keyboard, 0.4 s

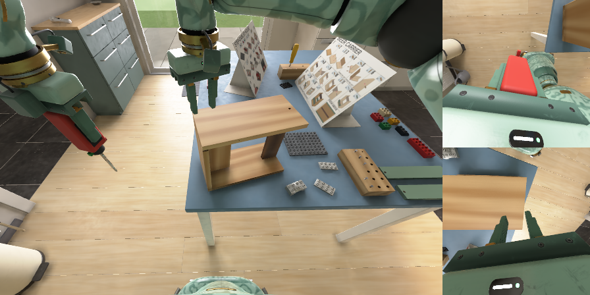R -43 238 331, -3 100 -1, -86 -3 -51, 37. L -283 241 241, -2 100 1, 97 2 -23, 42. Base. Head 0 50. Camera 548, 0 77 64, 100 0 0

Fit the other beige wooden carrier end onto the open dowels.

R> a6 f24 s2 i1 l1 L> x10
